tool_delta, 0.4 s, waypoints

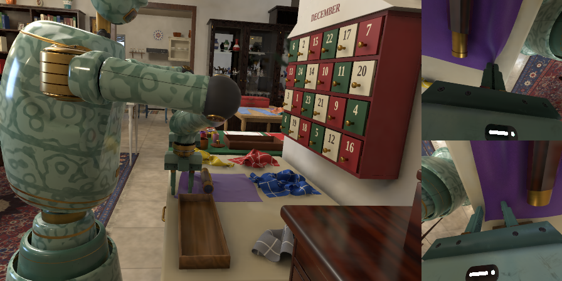R -70 357 879, -1 100 0, 99 1 13, 40. L -76 331 1062, 5 100 0, -99 5 -11, 2. Base. Camera 1118, 1 21 98, 100 -6 0

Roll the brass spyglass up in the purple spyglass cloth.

R500500502500500500488 L500500500500500500502 B500500500
